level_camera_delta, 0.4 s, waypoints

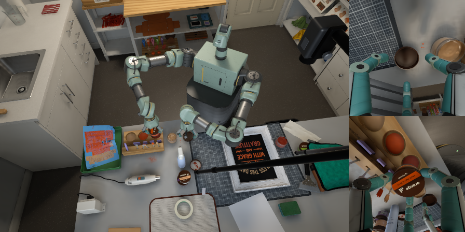R -205 1158 634, 1 100 0, 89 -1 45, 65, tips 0 -41 146, 42 15 145, -27 24 144. L 8 1213 635, 1 100 0, -93 0 -37, 88, tips 0 52 147, 45 -26 146, -45 -26 146. Base. Camera 1280, -6 84 53, 100 7 0

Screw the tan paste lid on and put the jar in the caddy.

R418509511500483501485t500531489i458478480m533479482 L501500499500500500501t500500500i500500500m500500500 B500500500
